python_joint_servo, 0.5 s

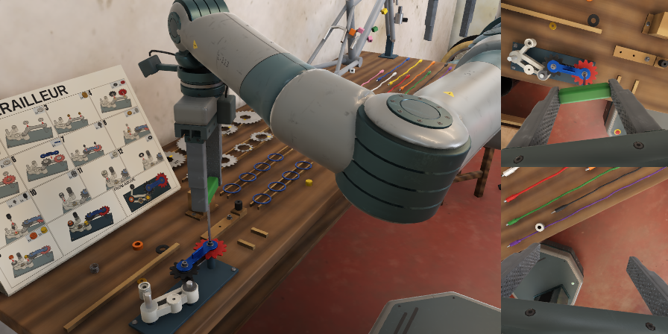R joints 122 94 -92 130 -72 114 -106, 326 -500 1009, 0 0 -100, -56 -83 0, 128. L joints 72 89 -59 112 94 -102 45, 424 569 940, 0 0 -100, 38 -93 0, 71. Torso joints 607. Base. Camera 3 1075 1323, 49 -74 -46, -83 -56 0
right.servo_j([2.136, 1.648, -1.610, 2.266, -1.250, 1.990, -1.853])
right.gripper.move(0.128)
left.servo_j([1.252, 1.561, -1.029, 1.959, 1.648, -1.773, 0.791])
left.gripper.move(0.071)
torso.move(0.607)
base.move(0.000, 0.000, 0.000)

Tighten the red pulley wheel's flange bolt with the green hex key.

left.servo_j([1.242, 1.565, -1.037, 1.963, 1.643, -1.756, 0.791])
left.gripper.move(0.061)
